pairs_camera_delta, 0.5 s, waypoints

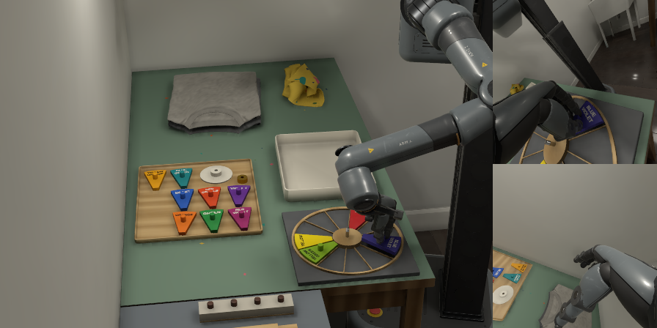R -69 -456 2083, 3 85 52, -98 -7 17, 96, tips 17 -13 122, 29 106 123, 6 107 125, -18 107 121. L 312 163 1885, 7 83 56, -48 52 -71, 2, tips 17 -35 122, 24 -57 125, 6 -50 122, -13 -42 56. Base. Camera 1189, -3 -85 -52

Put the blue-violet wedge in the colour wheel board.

R: position x=-1 y=+0 z=+0 | L: position x=+0 y=+9 z=+6 rotation rx=-0.3 ry=+1.1 rz=+0.9 grip=-2 thumb thumb_x=+2 thumb_y=-12 thumb_z=-4 index index_x=-1 index_y=+10 index_z=-4 middle middle_x=+0 middle_y=+2 middle_z=-1 ring ring_x=+0 ring_y=+0 ring_z=+0 | base forward=+0 left=+0 turn_left=+0.0
